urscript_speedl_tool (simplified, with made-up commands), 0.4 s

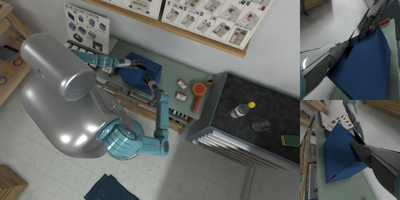R -2 1070 476, -10 96 26, -36 -28 89, 30, tips 56 104 74, 27 144 97, 6 154 102. L -153 1036 610, 23 97 8, -91 25 -34, 30, tips 56 -104 74, 29 -144 96, 4 -154 102. Base. Camera 2072, -1 94 34, 100 1 0

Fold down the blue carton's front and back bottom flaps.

right: speedl(in_tool([0.000, 0.000, 0.000, 0.00, 0.00, 0.00]), a=5)
right: rq_move(215)
right: set_thumb([0.000, 0.000, 0.000])
right: set_index([0.000, 0.000, 0.000])
right: set_middle([-0.004, -0.001, -0.001])
left: speedl(in_tool([-0.005, 0.031, 0.076, 0.29, 0.01, 0.01]), a=5)
left: rq_move(184)
left: set_thumb([0.000, 0.000, 0.000])
left: set_index([-0.002, -0.004, -0.002])
left: set_middle([0.000, 0.000, 0.000])
set_base([0.000, 0.000, 0.000])
